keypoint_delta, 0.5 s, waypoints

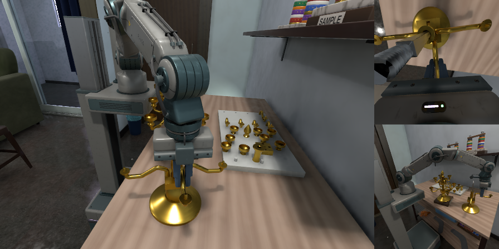R 0 288 299, 2 100 0, 99 -2 11, 11. Base. Camera 439, 2 45 89, 100 -3 0

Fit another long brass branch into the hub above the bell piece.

R491506501511500502490500500 B500500500
